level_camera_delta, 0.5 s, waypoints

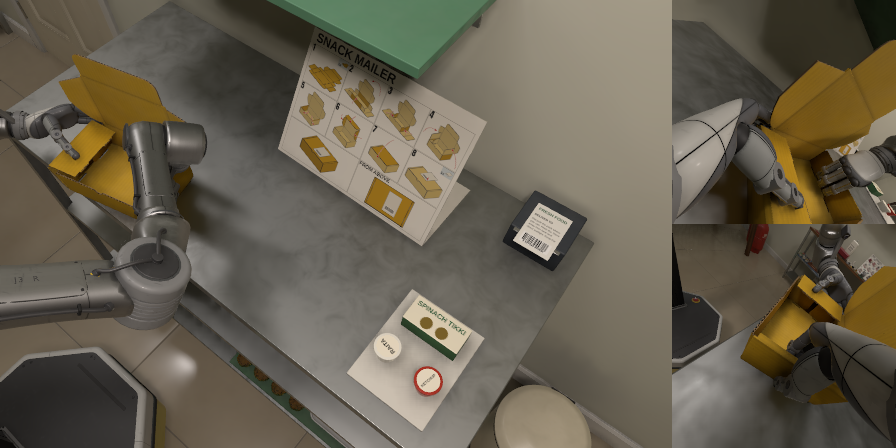R -376 998 691, 8 100 -4, -90 9 43, 6, tips 17 41 133, 25 62 134, 6 63 134, -11 62 131. L -553 944 822, 85 19 -49, -48 -11 -87, 104, tips 9 10 132, 25 -112 135, 6 -112 135, -12 -113 132. Base. Camera 1872, 0 85 53, 100 0 0

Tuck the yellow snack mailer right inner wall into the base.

R501505500499500500494t500505499i500498500m500499500r499500500 L500510498506500499486t501496501i500501501m500500500r500500500 B500500500
